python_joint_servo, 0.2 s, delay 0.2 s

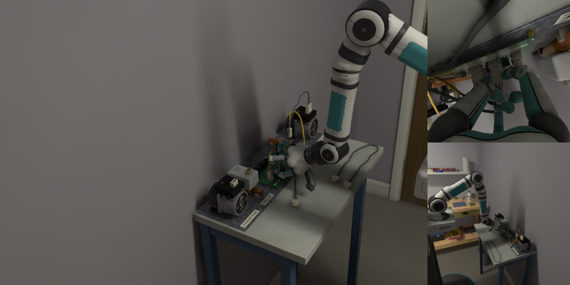R joints -6 53 122 14 -53 -18, 647 15 55, 83 -11 -54, 55 23 80, 39, tips 0 28 100, 16 0 143, 16 22 108, -17 22 108, -17 -9 144. Torso joints 805. Base. Camera -16 1241 1010, 52 -68 -52, -82 -56 -9
arm.servo_j([-0.106, 0.932, 2.127, 0.247, -0.921, -0.322])
arm.gripper.move(0.039)
arm.move_thumb(0.000, 0.028, 0.100)
arm.move_index(0.016, 0.000, 0.143)
arm.move_middle(0.016, 0.022, 0.108)
arm.move_ring(-0.017, 0.022, 0.108)
arm.move_little(-0.017, -0.009, 0.144)
torso.move(0.805)
base.move(0.000, 0.000, 0.000)

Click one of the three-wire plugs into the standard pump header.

arm.servo_j([-0.078, 0.947, 2.132, 0.139, -0.996, -0.218])
arm.gripper.move(0.038)
arm.move_index(0.004, -0.001, 0.137)
arm.move_middle(0.016, 0.022, 0.109)
arm.move_ring(-0.016, 0.022, 0.109)
arm.move_little(-0.008, -0.006, 0.140)
